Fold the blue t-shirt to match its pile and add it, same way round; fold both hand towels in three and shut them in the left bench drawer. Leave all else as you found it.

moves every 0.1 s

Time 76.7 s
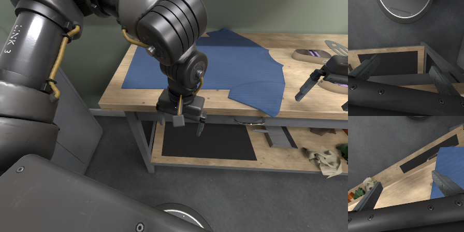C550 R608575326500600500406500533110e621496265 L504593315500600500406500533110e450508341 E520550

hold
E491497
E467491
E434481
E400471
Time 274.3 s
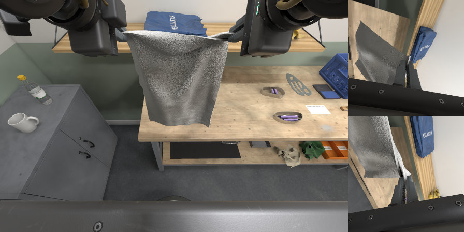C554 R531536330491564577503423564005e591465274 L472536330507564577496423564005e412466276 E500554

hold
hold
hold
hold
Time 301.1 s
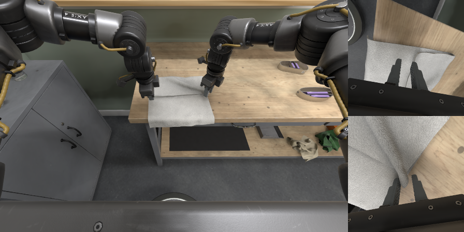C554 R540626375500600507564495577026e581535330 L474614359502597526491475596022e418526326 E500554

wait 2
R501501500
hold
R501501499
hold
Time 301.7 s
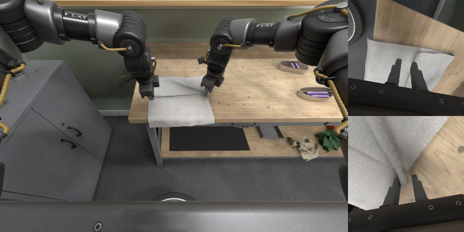C554 R541627375500600507564495577026e581535330 L474614359502597526491475596022e418526326 E500554

hold
R500500500
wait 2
R502500499500500500516 L499500502500503501520
R505499498501500500500 L498500504501508502500
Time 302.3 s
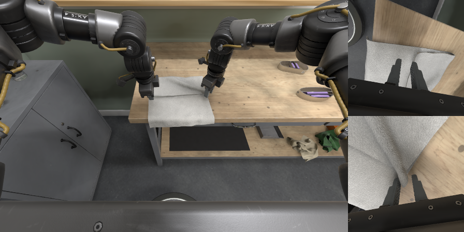C554 R541627375500600507564495577027e582535330 L474614360502597526494475597024e418526326 E500554

R508498497502501500500 L498501507501513503500
R508497497502502500500 L497501510500516504500
R507496498502502500500 L497501511500517505500e501496499
R505495499502502500500 L496501512501518505500e502495499
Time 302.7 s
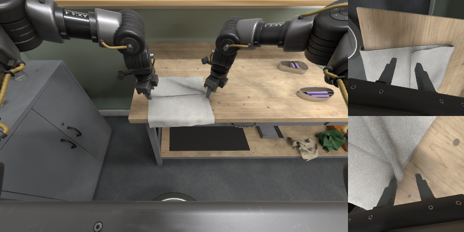C554 R544626374500600510566493575042e586534329 L473614364502597526518474595042e418526326 E500554

R503494501502506501500 L497501513502518505500
R500493502503509501500 L497501514503517505500
R499491504504511502500 L498500515503517505500
R499489506504512502500 L497500516503518505500
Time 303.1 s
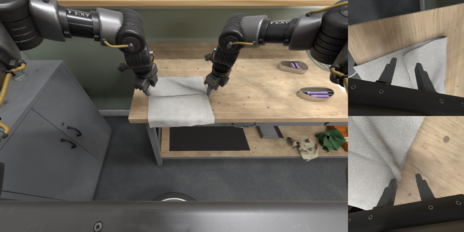C554 R544622375499599515575491565042e589533328 L472615370502596528543474586042e419525326 E500554

R499488507504512502500 L498500516503518505500
R498488509504512502500 L498500515504517505500
R498489510504512502500 L498500516504517505500
R497491510504512502500 L499500516503518505500
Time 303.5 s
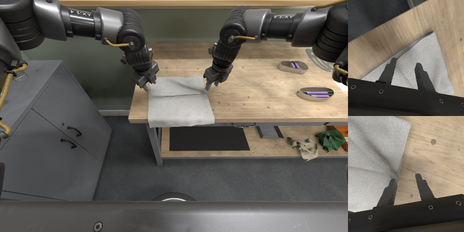C554 R544618379499598520586490550042e589532328 L471615376503595532565474571042e420525326 E500554

R497494511505512503500 L499500516503518505500
R497496512505512504500 L499500516504517505500
R496498513504512506500 L500501515505517504500e502498500
R494499514504512508500 L500502515505517504500
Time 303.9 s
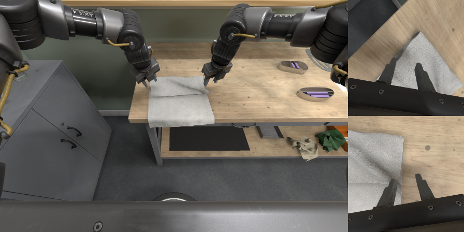C554 R542616384496596527594494534042e589533328 L471616383505593536583476551042e421525327 E500554

R494501515504512509500 L500502515504518503500
R493501517505512509500 L500503515504518503500
R492501519505512509500 L499504515505517504500
R491502520505512509500 L500504514505517504500
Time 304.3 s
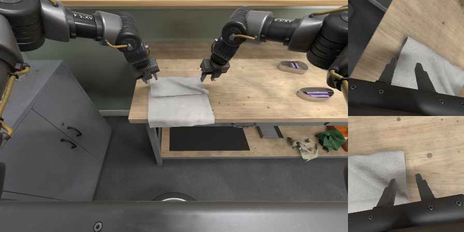C554 R539617391489593534598505517042e590537328 L470617389509591540594479527042e421526327 E500554

R491503521505512509500 L501504514504518503500
R491505521505511509500 L501504514504517503500
R492504519504509507500 L500504511504514503500
R494504514503507505500 L501503508503510502500
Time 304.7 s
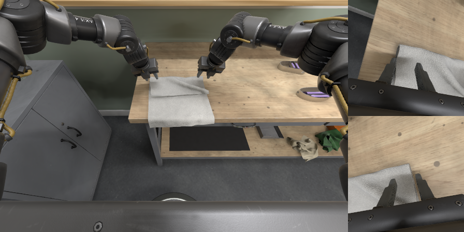C554 R535619400485590541599516503042e589542329 L471619394514590542598482504042e420528327 E500554

R497502507502504503500 L500501504502506501500
hold
hold
hold
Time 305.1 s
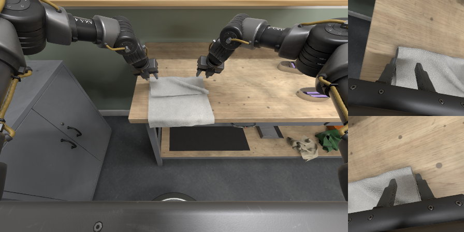C554 R535619401484589542598518501042e588543329 L471619395515589543599483500042e420528327 E500554

R500503500 L500503501
R499506500 L500507501
R499510499e498502501 L499511502e500512503
R500513499 L499513503e498516503
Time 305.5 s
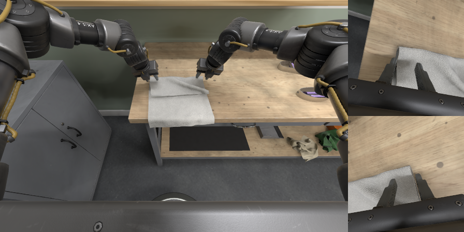C554 R535622400484589542598517501042e588544329 L470622396515589543599483500042e420530328 E500554

R500514499 L498514503e498517503
R500514499 L499514502e500515503
R500511499 L499511502e499512502
R501508499 L500508502e500508501
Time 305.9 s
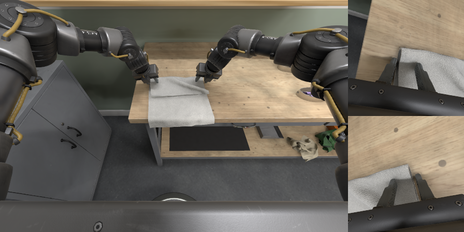C554 R534628400484589542598517501042e588547330 L470627397515589543599483500042e420537329 E500554

R501504500
R500501500 L500501500
hold
hold
R498501500500500500493 L501501500500500500493
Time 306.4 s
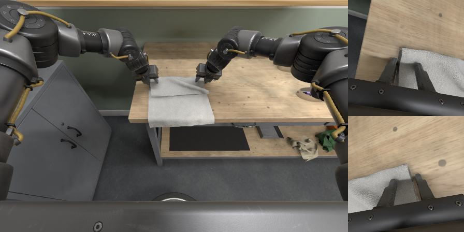C554 R535628400484589542598517501042e588548330 L470628397515589543599483500041e420537329 E500554

R497501500 L503501500
R496501500499500500493 L504501500
R496501501499500500493 L505501500499500499504
R496501501500500500493 L506501501
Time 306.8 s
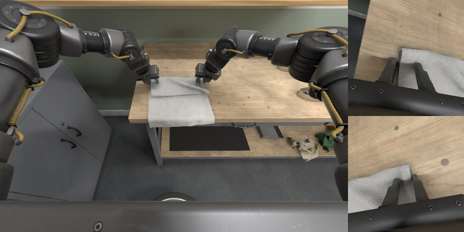C554 R533628400484589542599517500029e586548330 L471628397515589542599483500042e421537329 E500554

R496501500500500500493 L506501501
R496500500500500500493 L504501500501500500493
R497501500500500500493 L504501500
R498501500500500500493 L503501500500500500500
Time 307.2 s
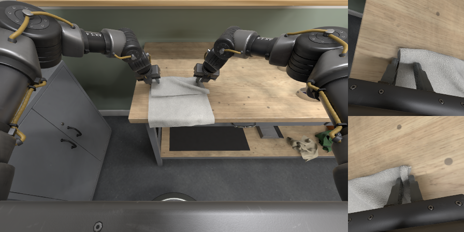C554 R532628400484589542599517501015e585548330 L472628397515589543599483500036e422538329 E500554

R499501500500500500494 L502501500499500500504
L500500501500500500493
R501501500500500500496
L500501500
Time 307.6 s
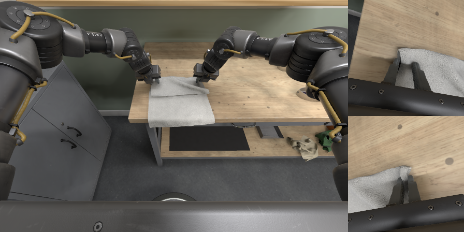C554 R531628400484589542598517501011e585548330 L473628397516589543598483500025e422538329 E500554

L500501500500500500493
L500501500500500500493
R500501500500500500497 L500501500500500500493
R500501500500500500497
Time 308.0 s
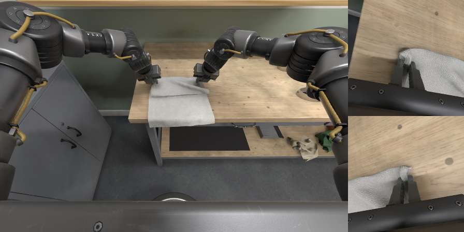C554 R531628400484589542598518501010e585548330 L473628397516589543598482500014e422538330 E500554

R501501500500500500497 L499501500499500500495
R501501500500500500497
R500501500499500499497 L500501500500500501500
R500501500499500499497
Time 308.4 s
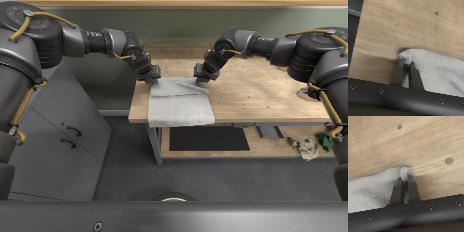C554 R532628400484589542598518501010e585548330 L473628397516589542598482500012e422538330 E500554

R500501501500500500497 L499501500500500500496
R500501501500500500497
R500501500500500500497
R500501500500500500497 L500501501
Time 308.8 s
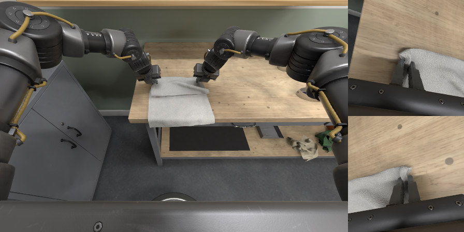C554 R531628400484589542598518501010e585548330 L473628397516589543598482500012e422538329 E500554

R500501500500500500497
R501501502 L500500502500500501490
R501499504501500499495 L499498505501500501500
R501497507502501499500 L499497511503499500495
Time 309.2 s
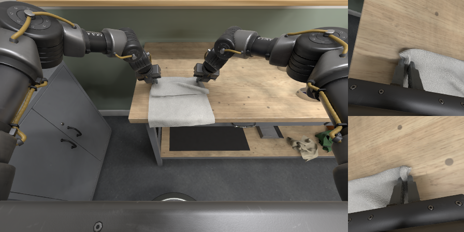C554 R532628401484589542598518501009e585548330 L473628398516589543598483500010e422538330 E500554

R502496512504501500500 L499496516504499500495
R502497515505501500500 L499497519504499500495
R502499516505501500500 L500499520504499500500
R501500517504501500500 L500500520505499500500
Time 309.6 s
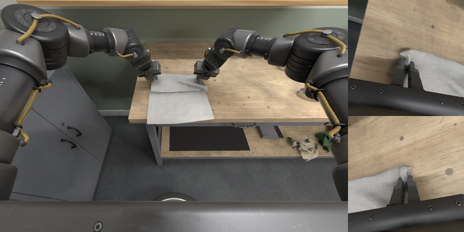C554 R532627406484586548598518501009e584548331 L473627405515587548598482501010e425540330 E500554

R501500518504501500500 L500500520505499500500
R501500517505501499500 L499499520505500501500
R501500517505501499500 L500500520505500501500e509513502
R501501515504501500500 L500501518504499500500
